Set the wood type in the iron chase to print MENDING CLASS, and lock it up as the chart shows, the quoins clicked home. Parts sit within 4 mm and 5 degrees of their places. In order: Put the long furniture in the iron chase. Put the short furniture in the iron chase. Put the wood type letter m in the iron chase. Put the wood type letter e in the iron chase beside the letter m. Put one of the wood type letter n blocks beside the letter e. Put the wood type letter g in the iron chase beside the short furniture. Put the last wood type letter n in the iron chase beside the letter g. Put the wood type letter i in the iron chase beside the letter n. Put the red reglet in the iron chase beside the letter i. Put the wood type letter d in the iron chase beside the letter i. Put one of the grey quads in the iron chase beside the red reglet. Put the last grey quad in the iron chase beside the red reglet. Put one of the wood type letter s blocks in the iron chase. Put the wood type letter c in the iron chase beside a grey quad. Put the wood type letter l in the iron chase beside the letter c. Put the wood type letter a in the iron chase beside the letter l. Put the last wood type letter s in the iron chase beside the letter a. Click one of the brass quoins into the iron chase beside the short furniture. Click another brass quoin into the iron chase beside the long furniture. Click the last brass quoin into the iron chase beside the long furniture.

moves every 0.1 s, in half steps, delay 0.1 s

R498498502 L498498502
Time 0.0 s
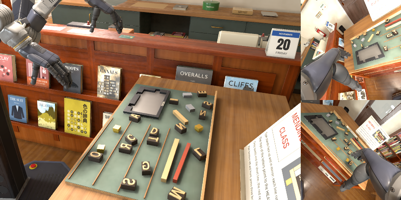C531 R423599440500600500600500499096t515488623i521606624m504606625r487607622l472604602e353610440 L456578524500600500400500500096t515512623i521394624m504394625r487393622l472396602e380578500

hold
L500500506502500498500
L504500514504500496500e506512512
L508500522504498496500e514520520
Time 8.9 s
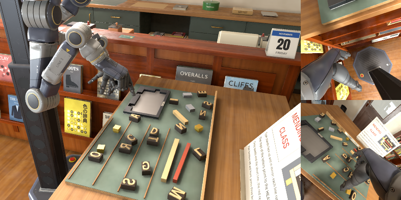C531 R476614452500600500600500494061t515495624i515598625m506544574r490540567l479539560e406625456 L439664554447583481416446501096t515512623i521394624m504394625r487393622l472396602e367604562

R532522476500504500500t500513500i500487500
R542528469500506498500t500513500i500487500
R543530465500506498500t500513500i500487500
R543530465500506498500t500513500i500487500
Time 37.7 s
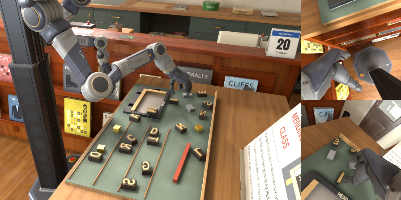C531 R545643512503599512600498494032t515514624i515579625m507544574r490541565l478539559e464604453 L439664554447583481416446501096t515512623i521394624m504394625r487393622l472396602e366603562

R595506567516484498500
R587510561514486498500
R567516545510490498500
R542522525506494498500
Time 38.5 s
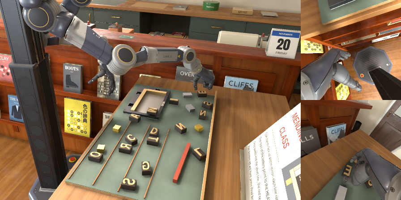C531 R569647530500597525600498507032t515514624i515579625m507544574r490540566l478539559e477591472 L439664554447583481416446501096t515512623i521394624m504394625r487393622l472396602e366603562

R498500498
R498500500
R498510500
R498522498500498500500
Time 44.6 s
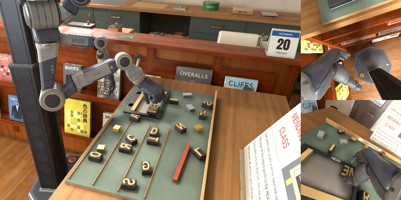C531 R512645488509598516594497467032t515514624i515578626m507544566r490542558l478541553e416625458 L439664554447583481416446501096t515512623i521394624m504394625r487393622l472396602e367604562

R555488431488542506500m500500506l500499504
R565492421486548508500m500500505r500500503l500500503
R569496419488550508500m500499504r500500502l500500502
R567502419488550508500r500500502
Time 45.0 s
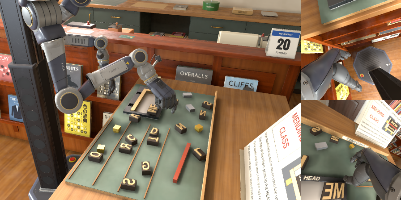C531 R526644471507600504577498437032t515514624i515579626m507544573r490541563l478540557e437618447 L439664554447583481416446501096t515512623i521394624m504394625r487393622l472396602e367604562

R561506425490548508500
R543510445492536506500r500500502l501500501
R525516468496522504500
R510512486r500499501
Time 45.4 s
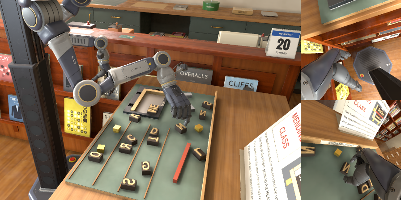C531 R536647458501600498557497418032t515514624i515579626m507544574r490541565l479540559e450612447 L439664554447583481416446501096t515512623i521394624m504394625r487393622l472396602e366604562

R500502496498502500500l500499501
hold
hold
R498512500e496500496
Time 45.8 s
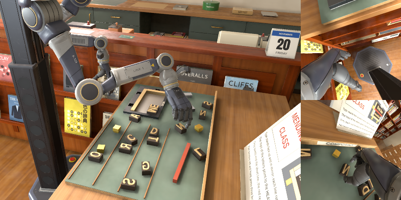C531 R536647458501600497556497417032t515514624i515579626m507544574r490540566l479539560e451612447 L439664554447583481416446501096t515512623i521394624m504394625r487393622l472396602e366604562

R496524498500500498500e492502496
R496522498
R498516500
hold
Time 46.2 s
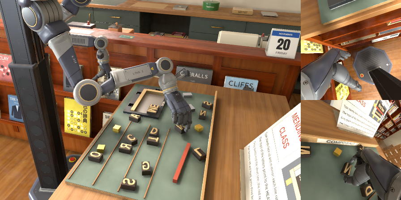C531 R536652457502600497556496417032t515514624i515579626m507544574r490540566l479539560e449612446 L439664554447583481416446501096t515512623i521394624m504394625r487393622l472396602e367603562

hold
hold
R500500502t500505500i500495500
hold
R500500502t500505500i500495500
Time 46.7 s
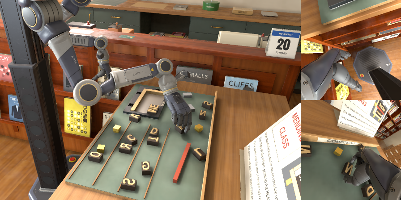C531 R536653457502600497556496417027t515517624i515576626m507544574r490540566l479539560e450612447 L439664554447583481416446501096t515512623i521394624m504394625r487393622l472396602e367603562

R500498502t500504500i500494500
R498490502t500504500i500494500
R498480500t500501500i500497500
R498468500t501506499i501494499m500500499r500500499l500501499
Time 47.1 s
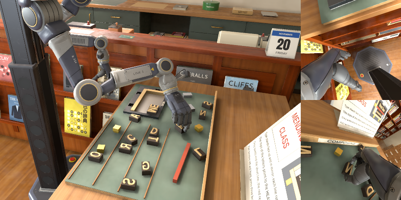C531 R536651458502600497556496417025t515519625i515573626m507544574r490540566l479539560e450612446 L439664554447583481416446501096t515512623i521394624m504394625r487393622l472396602e367603562

R496462502t501511498i501490498m500500497r500500497l501500497
R490464514500494500500t501512498i501489498
R479472532500484500500t500514497i501487497m500500497r500500497l501501497
R459480563500470500500m500500497r500500497l501501497
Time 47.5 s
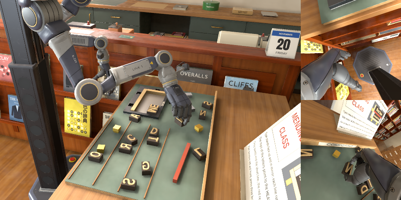C531 R534644461502600497561496421023t515520624i515572626m507544571r490540563l479539557e450612446 L439664554447583481416446501096t515512623i521394624m504394625r487393622l472396602e367603562

R443486589500456500500m500500497e466522503
R436494603500450500500t501512498m500500497r500500497l500500498
R436498607500448502500
R436502605500448502500m500500497r500501497l500500498
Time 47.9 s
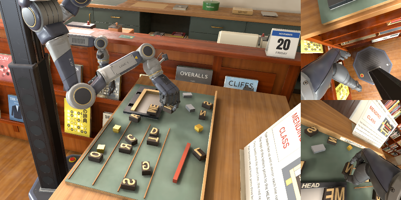C531 R521642482503600498585497448023t515520624i515572626m507544567r490540560l479540554e441617448 L439664554447583481416446501096t515512623i521394624m504394625r487393622l472396602e366604562

R440506597500452500500e468514510
R455512571502464500500e476510506
R473516542502478500500t501513498m500501498r499501498l500501499
R486512520
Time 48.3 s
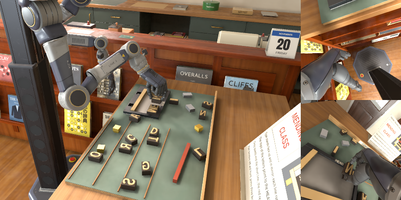C531 R512644499503600499596496473023t515520624i515572625m507544565r490541557l479540552e435620450 L439664554447583481416446501096t515512623i521394624m504394625r487393622l472396602e367604562

hold
Rm500501499r500502499l500501499
hold
R500500500500500500500
R500510502494498502500
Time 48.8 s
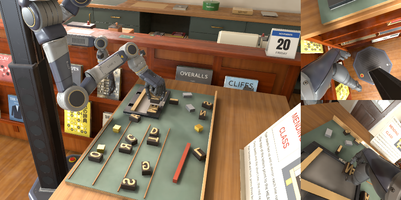C531 R511645499503600499596497474024t515520624i515572625m507546563r490543556l478542551e435620450 L439664554447583481416446501096t515512623i521394624m504394625r487393622l472396602e367604562

R500520502490496502500
R500524502492498500500
R498524502
R498516498
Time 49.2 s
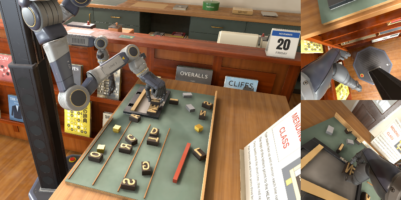C531 R512650500502600494597496475024t515520624i515572625m507546563r490543556l478542551e435620451 L439664554447583481416446501096t515512623i521394624m504394625r487393622l472396602e367604562

R502506492
R502500494
hold
hold
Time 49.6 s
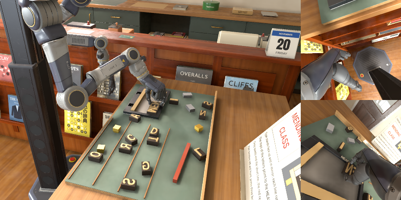C531 R512651499502600494597496475024t515519624i515571625m507546563r490543556l478542551e434621451 L439664554447583481416446501096t515512623i521394624m504394625r487393622l472396602e367604562

R498500500t500507499i501494499
R498502500t500501500i500500501
Rt500498500i500502500
R498498500t500497500i500503500
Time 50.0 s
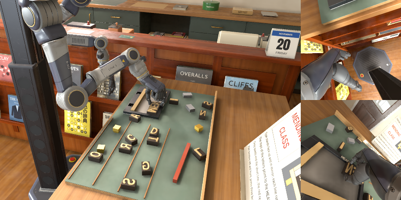C531 R512651499502600494597496475026t515518625i515573626m507546563r490543556l478542551e434621451 L439664554447583481416446501096t515512623i521394624m504394625r487393622l472396602e367604562

R498484500t500496500i500504499
R498470498500498500500t500495500i500506500m500499503r500499502l500499501
R498468486500490500500t500497500i500505500m500499505r500497503l500499503e498494484
R495474466500482500500t500499500m500500506r500498506l500499503e474500478
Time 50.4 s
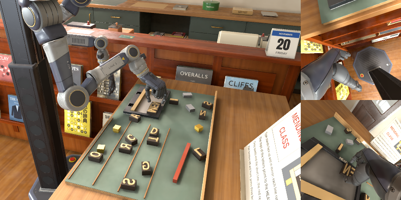C531 R512647497502600494598496478033t515514625i515579626m507545566r490542558l478541552e435620449 L439664554447582481416446501096t515512623i521394624m504394625r487393622l472396602e367604562

R491482440502468502500m499500506r500499504l501498506e428516493
R489488422502456502500m499499505r500500503l501499504e400526520
R491488410502448498500m500499504r500500502l500500503e410518523
R493490404500444498500m500499503r500500502l500500502e442502493
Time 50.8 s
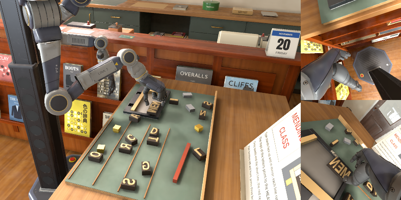C531 R510644482503600497600497509033t515514625i515580626m506544572r490540562l478539557e417624451 L438664554447583481416446501096t515512623i521394624m504394625r487393622l472396602e367604562

R492494398500442500500r500500502e471484446
R490498390500438502500r500500502
R488498382502434502500r500500502l501500501
R488498380502432502500r500500502
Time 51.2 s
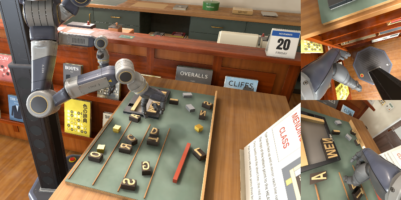C531 R509643458504600499585497553033t515514625i515580626m506543574r490540565l478539559e413617435 L439664554447583481416446501096t515512623i521394624m504394625r487393622l472396602e367604562

R488498382502432502500
R488498386502432502500
R490500386502432500500
R492502386500432500500
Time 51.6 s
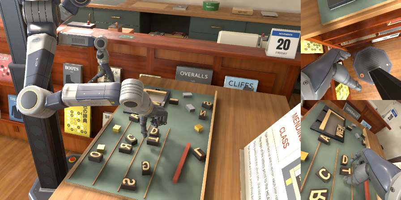C531 R506643431503600502548497588033t515514625i515580626m506543574r490540566l479539559e421603417 L439664554447583481416446501096t515512623i521394624m504394625r487393622l472396602e367604562

R492504392500434502500e573418449
R490506402500442502500e577420463
R491506410500448500500
R493512430498458500500
